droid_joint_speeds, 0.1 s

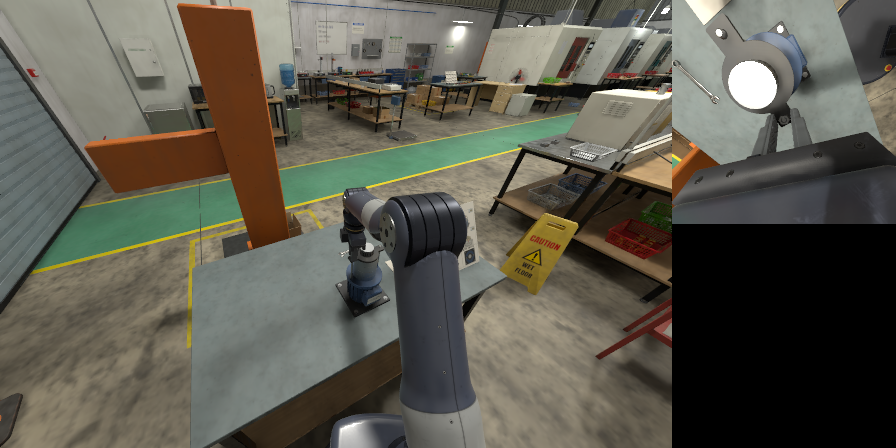R joints -15 44 66 0 71 -89, 580 143 1017, 0 0 -100, -97 -25 0, 21. Torso joints 541. Base. Camera 28 161 1580, 79 6 -61, 8 -100 0

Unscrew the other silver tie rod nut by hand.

[0.00, 0.00, -0.01, 0.00, 0.01, 2.22, 0.81, 0.000, 0.000, 0.000, 0.00]
